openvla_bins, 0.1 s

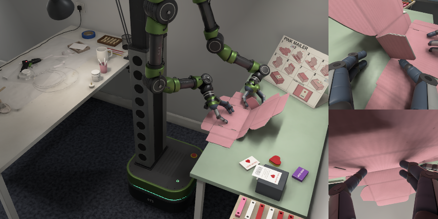R 358 35 1989, 73 66 15, 43 -62 66, 73, tips 0 -46 145, 12 44 147, -12 44 147. L 527 -28 2071, 0 90 -43, -100 1 2, 73, tips 0 45 146, 12 -45 147, -12 -45 147. Base. Camera 2052, 0 -80 -60

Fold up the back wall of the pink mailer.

128 128 128 128 128 128 151 128 128 128 128 128 128 128 128 128 124 133 122 122 130 127 147 128 128 128 128 128 128 128 128 128 128 128 128
